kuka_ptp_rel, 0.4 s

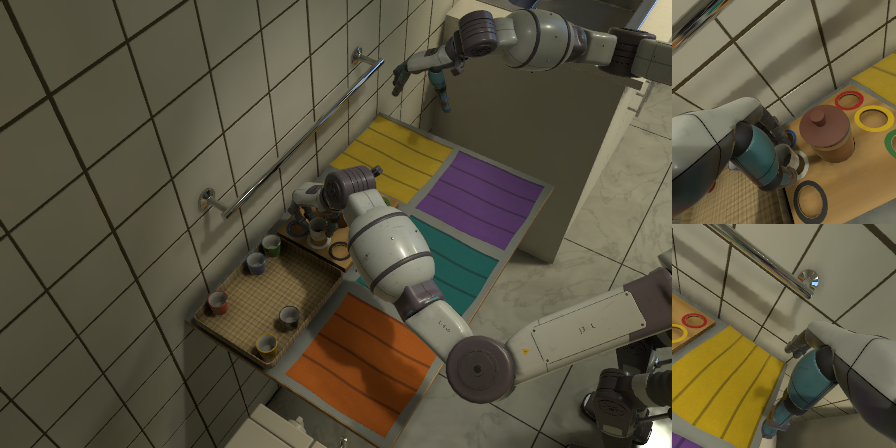R joints 85 37 -52 99 -141 84 -134, 834 -160 166, 0 0 -100, 100 0 0, 119, tips 21 -14 152, 30 130 154, 6 130 155. L joints 77 41 -46 86 43 -69 27, 881 280 77, -1 0 -100, -100 8 1, 36, tips 22 -24 153, 30 -80 155, 6 -80 154. Torso joints 445. Base. Camera 310 1066 1278, 34 -52 -78, -85 -52 -2

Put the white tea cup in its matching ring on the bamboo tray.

L: PTP_REL {A1 -0.28, A2 -0.25, A3 -0.06, A4 -0.47, A5 -0.27, A6 0.48, A7 -0.11}
L: GRIP(20.7)
